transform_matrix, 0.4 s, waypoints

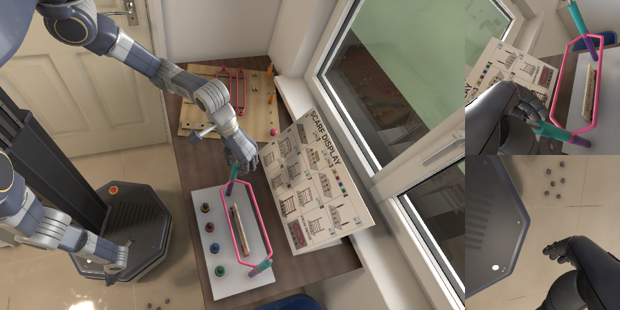R 66 -224 464, -81 12 -58, 50 -38 -78, 96, tips 15 -12 123, 21 106 124, 4 106 125, -13 107 122, -28 104 102. L 520 23 973, 0 0 -100, -86 50 0, 30, tips 15 -24 124, 22 -69 125, 4 -69 125, -12 -69 122, -27 -71 109. Base. Camera 459 -356 1656, 6 52 -85, 99 8 12
right matrix: 0.311 0.501 -0.807 0.066 0.917 -0.381 0.117 -0.224 -0.249 -0.777 -0.578 0.464; gripper: 0.096; thumb: 0.015 -0.012 0.123; index: 0.021 0.106 0.124; middle: 0.004 0.106 0.125; ring: -0.013 0.107 0.122; little: -0.028 0.104 0.102
left matrix: -0.502 -0.865 0.002 0.520 -0.865 0.502 0.005 0.023 -0.005 0.001 -1.000 0.973; gripper: 0.030; thumb: 0.015 -0.024 0.124; index: 0.022 -0.069 0.125; middle: 0.004 -0.069 0.125; ring: -0.012 -0.069 0.122; little: -0.027 -0.071 0.109
base: 0.000 0.000 0.000

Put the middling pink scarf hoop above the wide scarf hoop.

right matrix: 0.312 0.502 -0.807 0.066 0.917 -0.381 0.117 -0.225 -0.249 -0.776 -0.579 0.464
left matrix: -0.503 -0.865 0.003 0.520 -0.865 0.503 0.004 0.023 -0.005 -0.001 -1.000 1.044
